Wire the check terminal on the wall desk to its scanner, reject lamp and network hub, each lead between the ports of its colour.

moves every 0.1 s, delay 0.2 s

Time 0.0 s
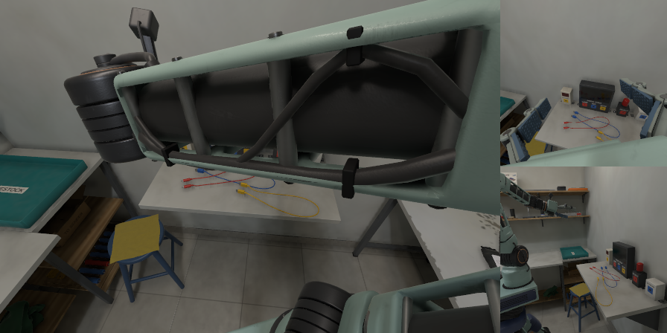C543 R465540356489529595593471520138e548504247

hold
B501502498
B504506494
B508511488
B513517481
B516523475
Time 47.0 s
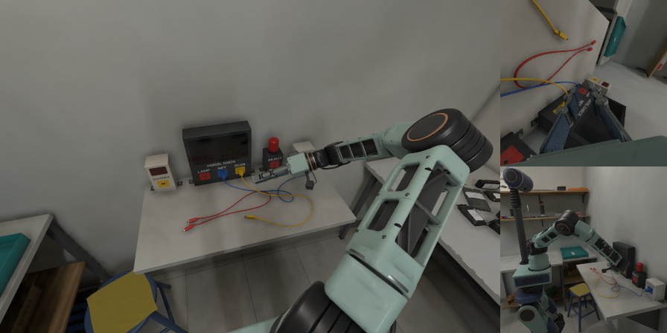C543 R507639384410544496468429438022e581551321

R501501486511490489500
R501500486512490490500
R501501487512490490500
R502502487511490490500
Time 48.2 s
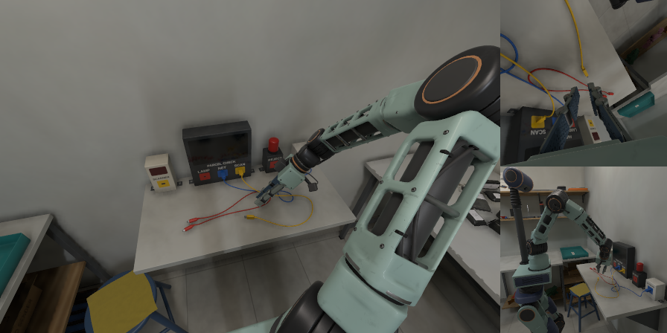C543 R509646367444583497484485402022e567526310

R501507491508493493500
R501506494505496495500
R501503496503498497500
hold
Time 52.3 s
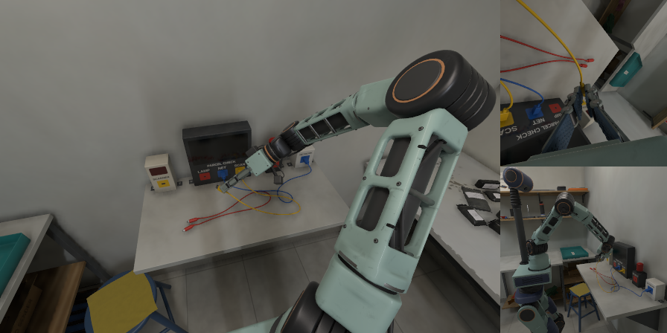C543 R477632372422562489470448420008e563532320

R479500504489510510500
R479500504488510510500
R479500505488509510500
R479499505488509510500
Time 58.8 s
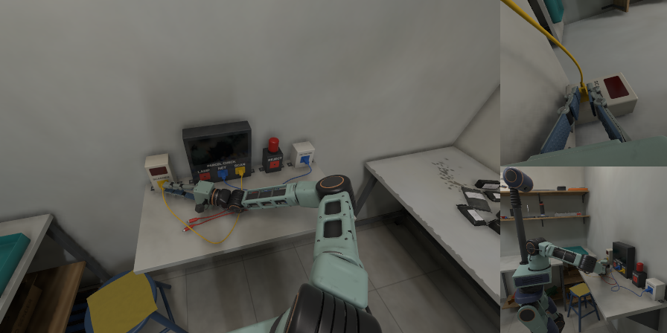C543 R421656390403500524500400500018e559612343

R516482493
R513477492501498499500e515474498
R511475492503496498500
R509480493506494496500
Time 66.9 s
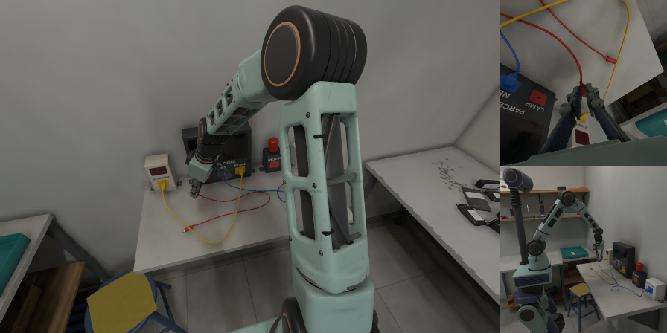C543 R451641374467594511467499406012e515517314

R502500512501518500500
R503500512500518500500
R503501512500518500500
R503503512500519500500
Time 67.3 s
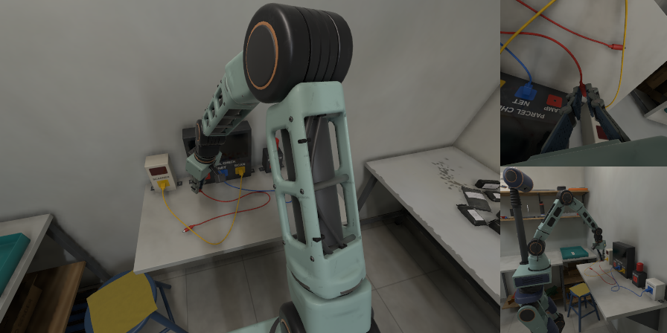C543 R452641379471594520443499418012e509516311

R502506511500519499500
R502509511500518499500
R503512511500518500500
R503513512501518500500
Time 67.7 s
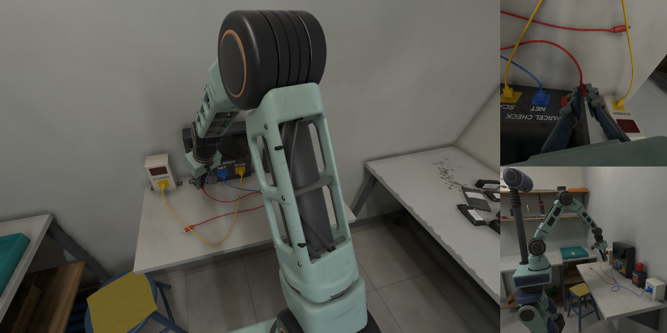C543 R453642384478594526422499437012e500517310

R503513511501518500500
R502512510500517499500
R503511509500515499500
R502508507500511500500
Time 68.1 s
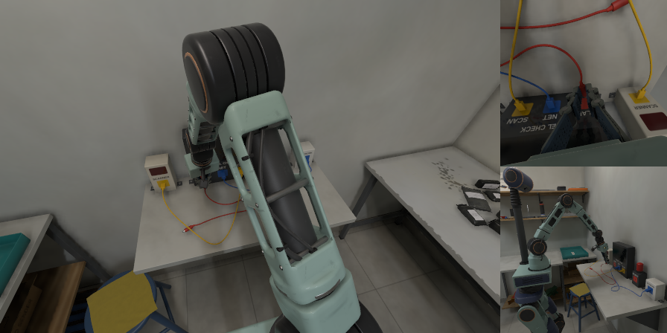C543 R455648389486594532408499461012e490522310

R501505505501507500500
hold
R499500500500501500500
hold
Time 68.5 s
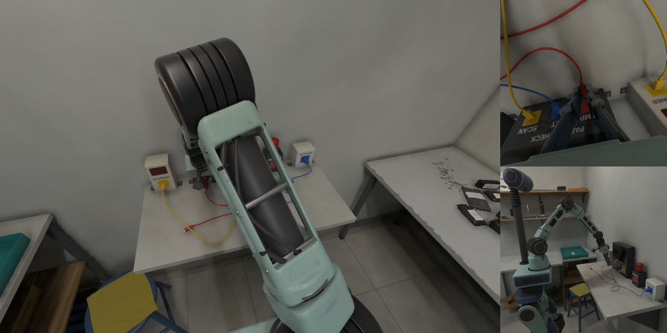C543 R455651392491594534403500475012e485524310

R501500500
R500500501
R499500504
R498500509
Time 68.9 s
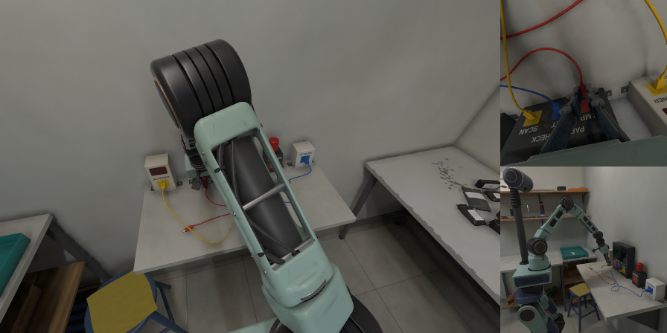C543 R455651392491594533403500475012e485525310

R497500512
R497500512
R497499510
R498499507
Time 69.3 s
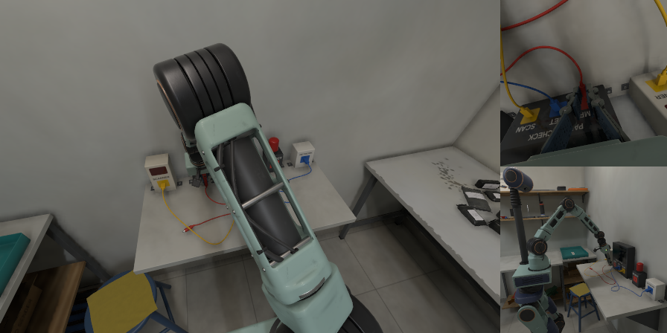C543 R454651396492594533403500475012e485527313

R498500506
R499500506
R499500506501500500500
R499500505
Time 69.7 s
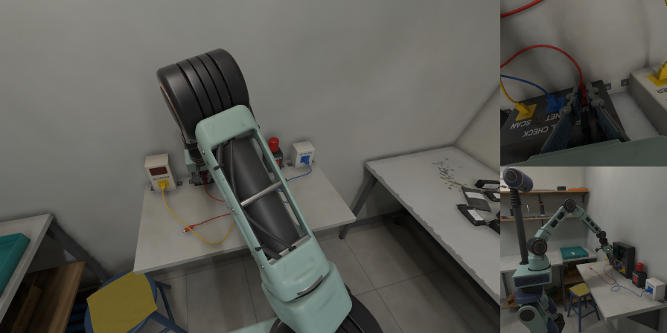C543 R453651399492594533403500475012e485528314

R499500505
hold
R499500504
hold
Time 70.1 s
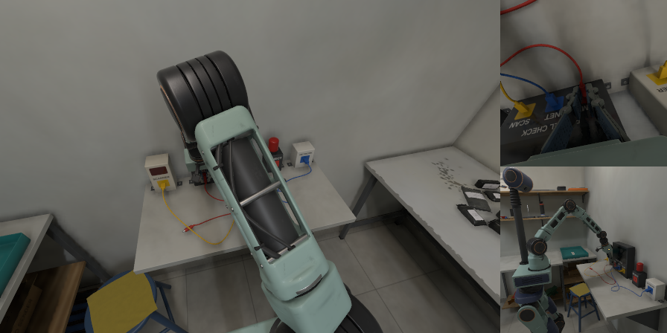C543 R453651400492594533403500475012e484528315

hold
R498500507
R498500509
R497500511502500501500
R497499512
hold
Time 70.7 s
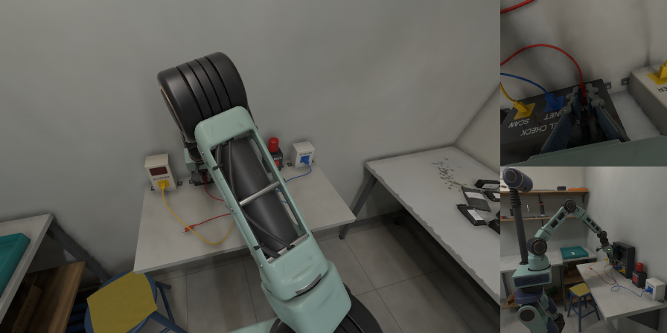C543 R453651401492594533403500475012e484529316

hold
R499499504502500501500
R500500500501500500500
R501500499
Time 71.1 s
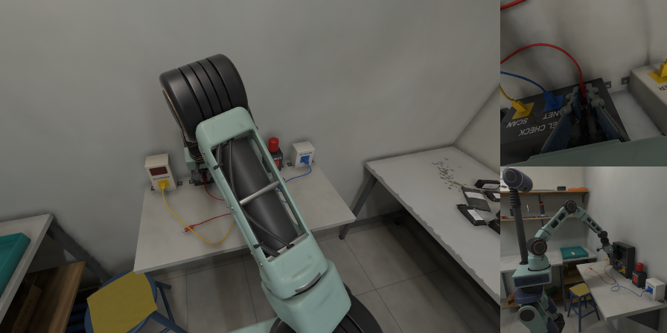C543 R453651401492594532403500475012e484529316

R501500499
hold
hold
R501500499499501500512
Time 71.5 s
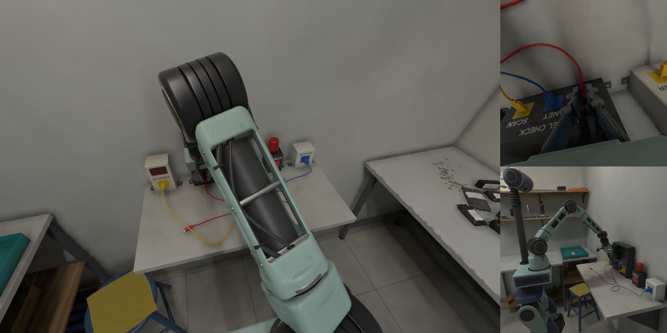C543 R453651401492594533403500475012e484529315

hold
R500500499500500500500
hold
R499498499
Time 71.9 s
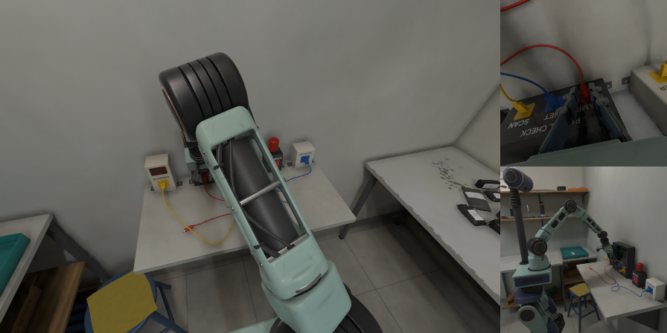C543 R453651400492594533403500476024e484529315

R500494498
R501489496
R502483493500498500500
R502482491500495500500
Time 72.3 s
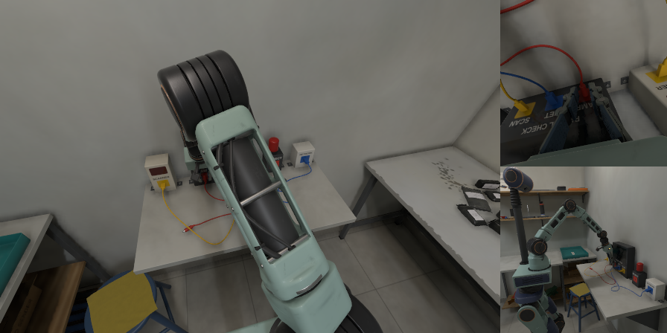C543 R453649399492594533403500476024e485527313

R501485490500491500500
R500491489500487500500
R499495488500484500500
R500497487500482500500
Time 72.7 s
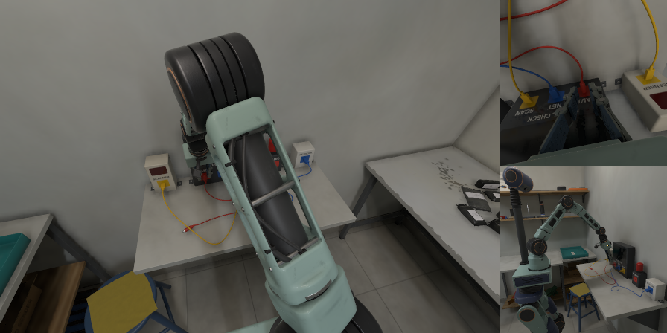C543 R454642395487594532407500463024e491522310

R500498487500482500500
R499498488500482501500
R499498488499482501500
R500498488499482500500
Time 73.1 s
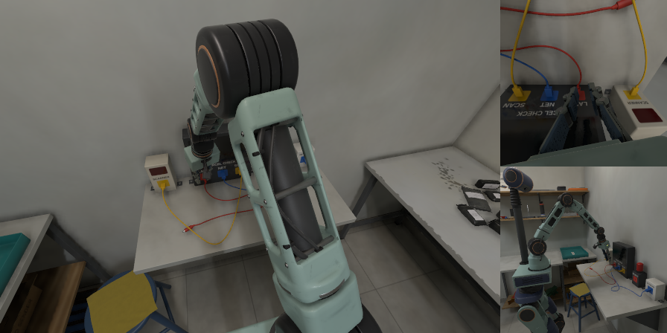C543 R454641389479594528421500439024e500518311

R499499487500481500500
R499499487500482500500
R500499487499482500500
R500500487499482501500
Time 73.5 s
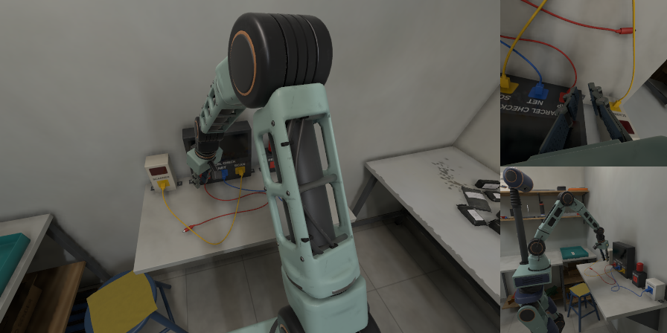C543 R453640384472594521441500420024e508517313

R500501487500481501500
R500500487500481500500e511501504
R499500487500482500500e509502504
R499500487499482501500e510503505
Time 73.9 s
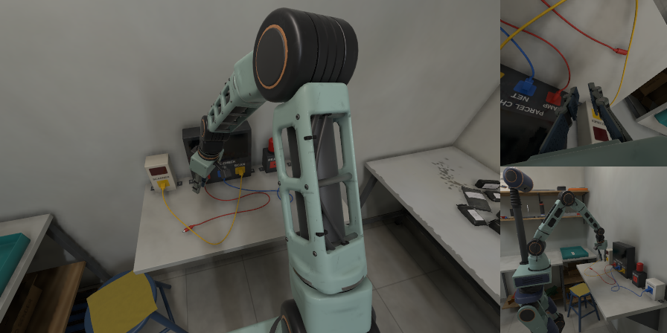C543 R453640378467594512466500406024e515518315

R500501488499481500500e510504506
R500501488500482500500
R500502487500482500500
R500503487500482501500
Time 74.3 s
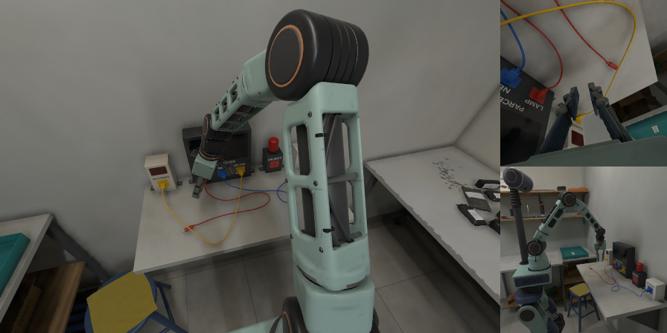C543 R453640372465594502493499400024e519519317

R499506488500481501500
R500508487500481500500
R500509487500482500500
R500509487500482500500
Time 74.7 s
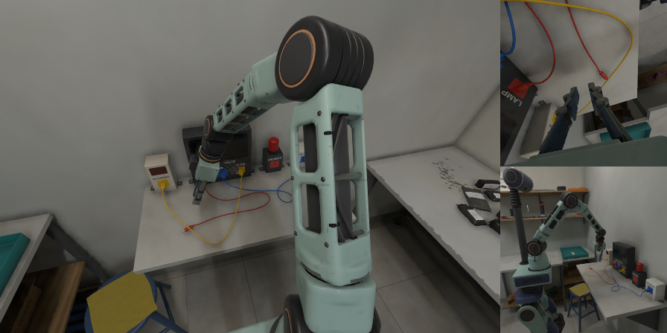C543 R453643367465594492521500402024e522521321

R500510488500482500500
R499509488500483500500
R500509489500484500500
R500507490499487500500
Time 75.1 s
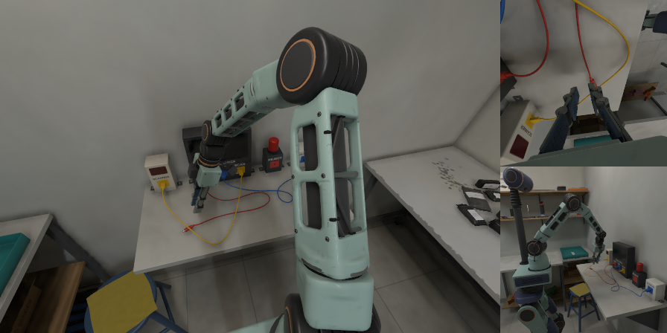C543 R453647361469594483547500412024e523525325

R500505493499491500500
R500503496500495500500
hold
hold
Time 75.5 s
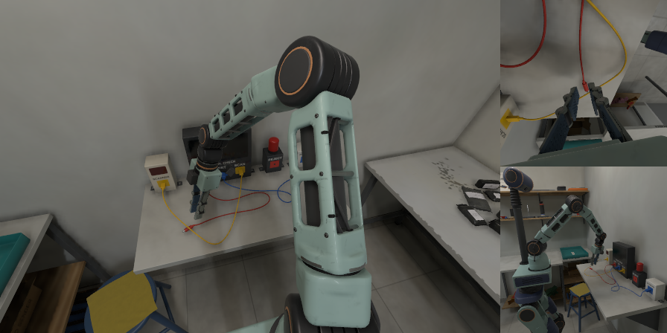C543 R453649358472593478559499420024e523528327

hold
R498504499
R496509497
R494515495500500501500
R493519494
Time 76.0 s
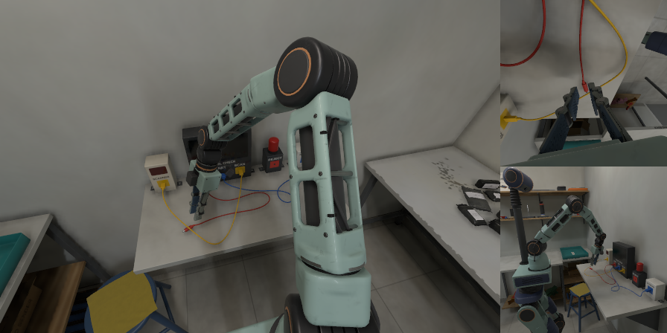C543 R452651358472593478559499420024e522528328

R493517495
R492513495
R492511494
R493510494
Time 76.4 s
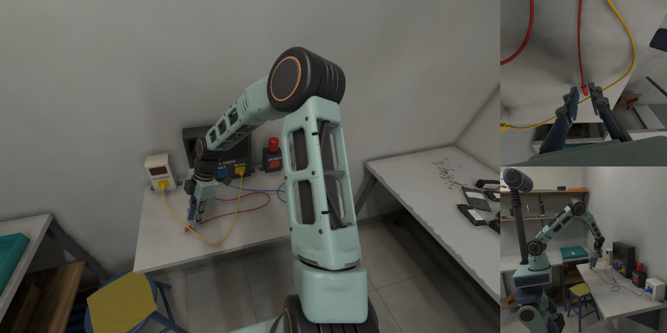C543 R449658355471593478559500420024e520532331

R495507496
R496505497
hold
hold
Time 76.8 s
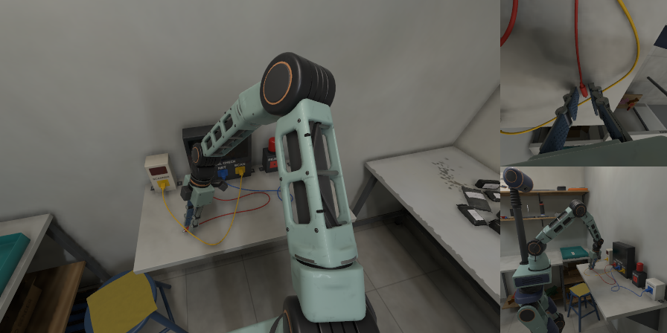C543 R446662353471593478560500420024e517534332

hold
hold
R500500500500500500476
hold
hold
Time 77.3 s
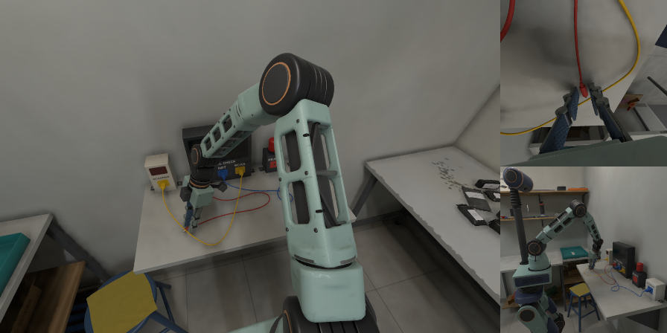C543 R446662353471593478559500420023e517534332

hold
hold
hold
hold
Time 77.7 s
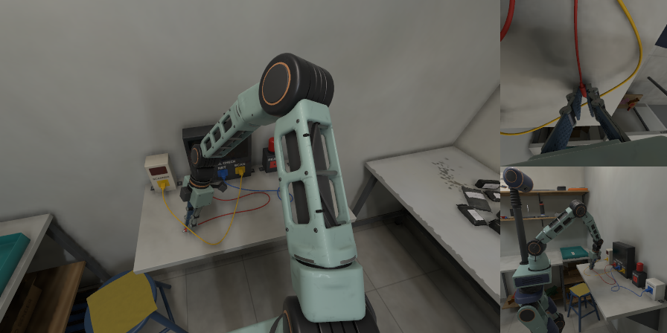C543 R446662353471593478559500420012e517534332

R502499502
R506496505
R511492509
R516487512
R519483513500502500500
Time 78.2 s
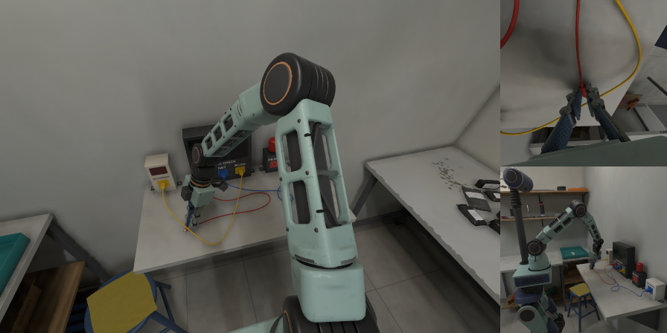C543 R448661354471593478559500420012e519533332

R520480514500505500500
R522481515499509500500
R522483516499512500500
R523485516500515500500
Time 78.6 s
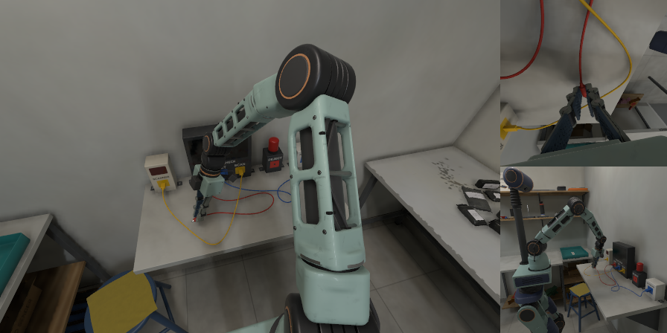C543 R456653361470593480555500416012e526529328

R523487515500517500500
R523487516500518499500
R523487517500518499500
R523488516500517500500
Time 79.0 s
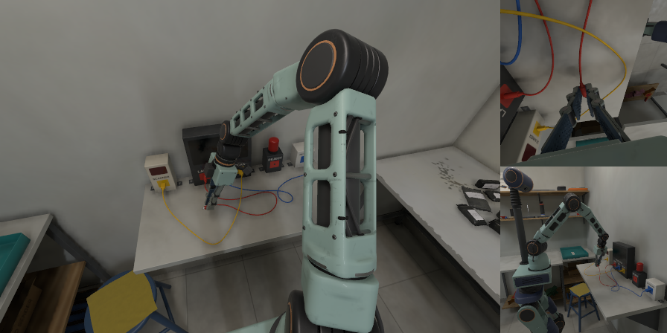C543 R467647368465593488533500406012e532523322

R523489515500518500500
R524492514500518500500
R524495514500518500500
R525497513500518500500
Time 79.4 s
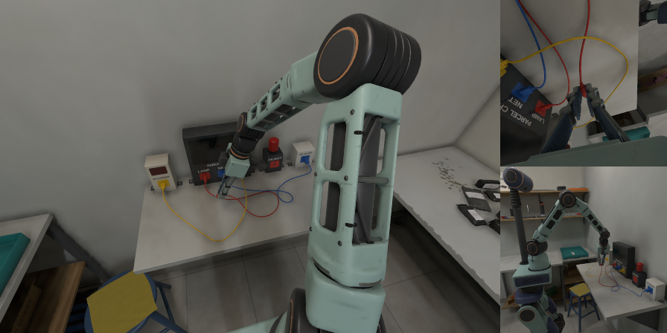C543 R477641374464593497507500400012e535519317

R525499512500518500500
R524500512500518499500
R525501512500518499500
R525500512500518500500
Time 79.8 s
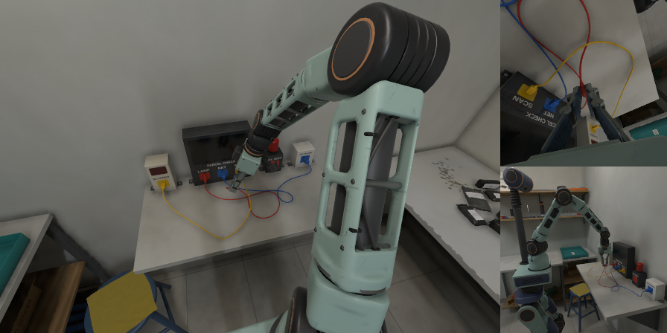C543 R488640380464593508479500402012e537517313

R525500512500518500500
R525500512500518500500
R524500512500518500500
R525501513500518499500
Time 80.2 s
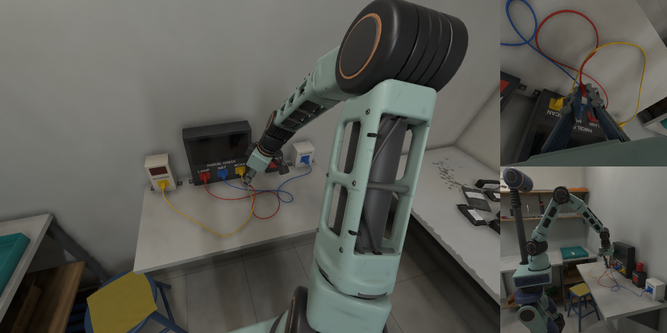C543 R499640385467593517453499412012e538515311

R524503515500518499500
R523506518501518500500
R523509519501518500500
R522510520500517499500
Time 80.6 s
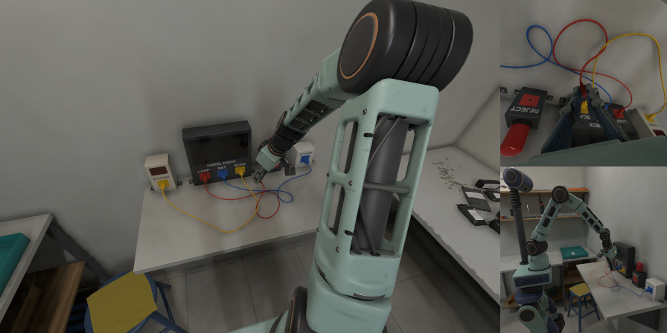C543 R509641392474593525431500428012e538516312

R521511521500517499500
R522511522500518500500
R523512521500518500500
R521510520501517500500
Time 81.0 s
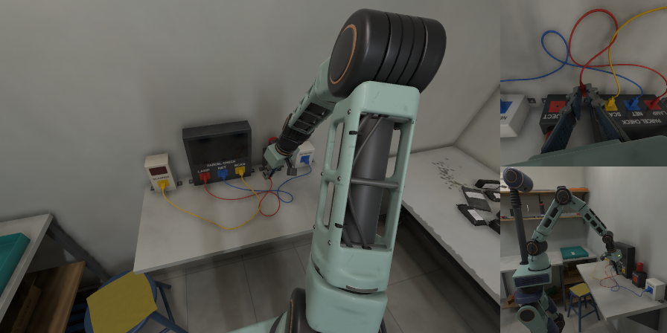C543 R519646401481593531414500449012e536519317

R518509517501515499500
R514507512500511499500
R508504508500507500500
R504501504
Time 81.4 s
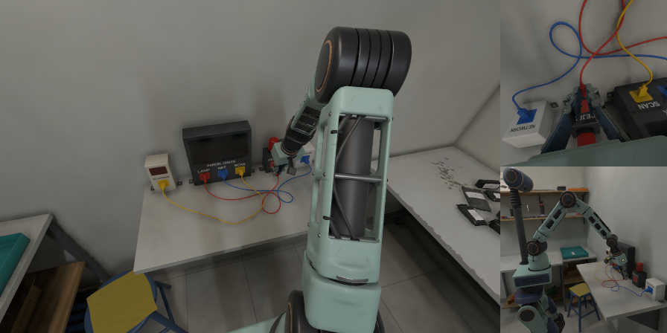C543 R528650409489593535404500471012e532523323

hold
hold
hold
R499500504
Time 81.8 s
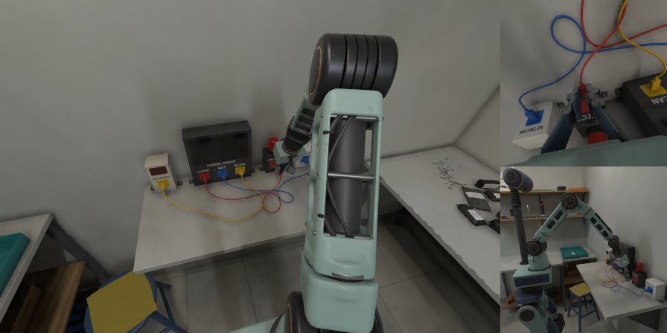C543 R529651410491593535403500475012e532524323

R497500509
R496500513
R496500513500501499500
R497500510
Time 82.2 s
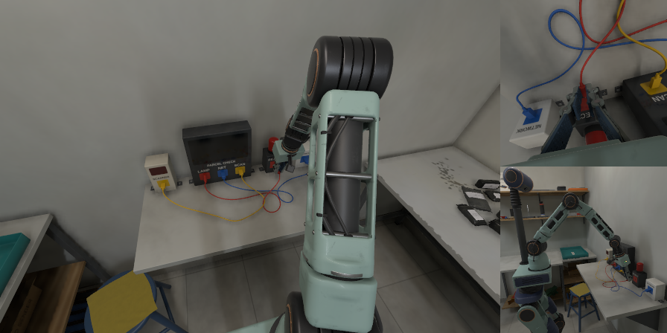C543 R528651414491593535403500475012e531526325

R498500508501500500500
R499500506
R499500505
R498500506501500500500
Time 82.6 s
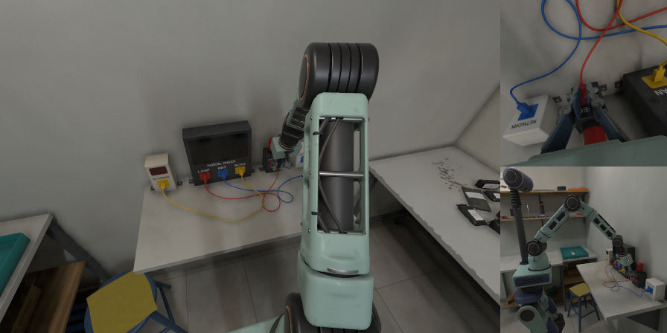C543 R527651417491593535403500476012e529527327

R498500506
hold
hold
hold
R498500508
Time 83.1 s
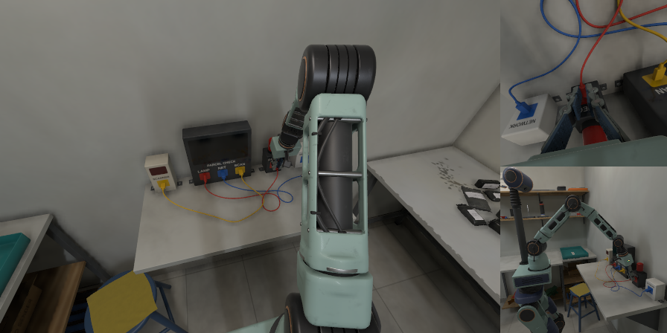C543 R527651418491593535403500476012e529528328

R497499511502500501500
R497499513
R496499515503500500500
hold
hold
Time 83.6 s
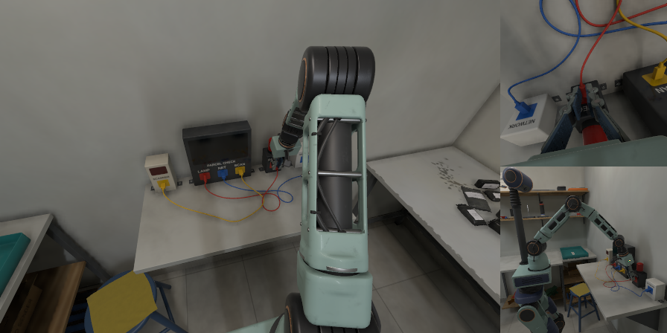C542 R527651419491594534403499476012e529529329

hold
R499499504502500500500
R500500499501500500500
R500500498
